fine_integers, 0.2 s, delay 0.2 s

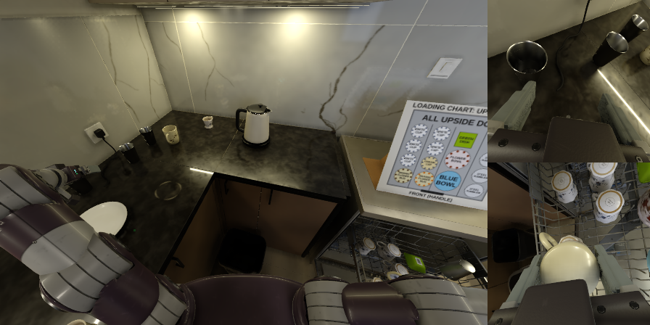R 132 -613 743, 54 14 -83, -22 -93 -30, 74. L 458 637 994, 73 26 -64, 46 -87 17, 94. Base. Head 0 43. Camera 23 -1 1467, 73 0 -68, 0 -100 0
13224,-61311,74309,-27645,4337,-7851,7402,45784,63672,99405,-26861,-7721,-13126,9381,0,0,0,7,7509

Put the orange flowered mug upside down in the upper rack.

5555,-66282,69045,-29037,4930,-6870,6382,45331,71415,97785,-25480,-7249,-12275,9400,3,-4,-2,14,7507
